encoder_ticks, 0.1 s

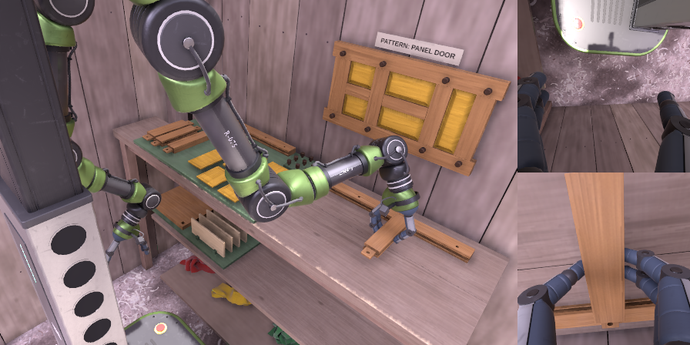R joints 21 20 82 -36 -88 -114, 552 -464 917, -1 3 -100, 1 100 3, 37, tips 0 -27 145, 12 27 147, -12 27 146. L joints 0 -20 68 0 -98 0, 109 220 619, -17 0 -98, -98 0 17, 126, tips 0 75 145, 12 -74 147, -12 -74 147. Torso joints 706. Base. Camera -246 -707 1574, 62 57 -54, 70 -71 5
2282,2274,2984,1640,1050,755,37,0,-27,145,12,27,147,-12,27,146,2045,1820,2824,2050,931,2051,126,0,75,145,12,-74,147,-12,-74,147,706,0,0,2048

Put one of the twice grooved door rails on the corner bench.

2301,2277,2916,1643,1122,770,22,0,-15,142,12,16,144,-12,18,144,2045,1820,2824,2049,931,2050,126,0,75,145,12,-74,147,-12,-74,147,706,0,0,2048
